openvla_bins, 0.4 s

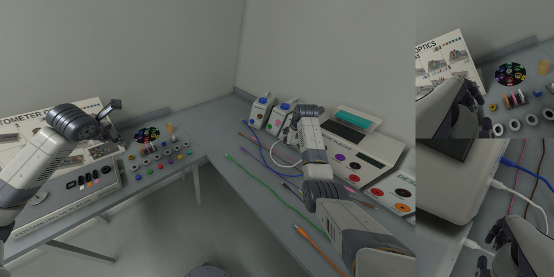R 421 -9 762, -14 2 99, 37 93 4, 13, tips 17 27 107, 17 67 108, 6 44 74, -10 40 66, -22 39 59. L -343 9 554, 22 57 79, 67 51 -54, 13, tips 17 -27 106, 17 -67 108, 7 -44 74, -10 -40 66, -21 -39 59. Base. Head 0 43. Camera 580, 0 -73 -68

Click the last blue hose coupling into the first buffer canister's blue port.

125 113 95 139 114 90 35 128 128 128 128 128 128 128 128 128 128 128 128 128 128 128 128 128 128 128 128 128 34 128 128 128 128 128 128 128 128 128 128 128 128 128 128 128 128 128 128 128 128
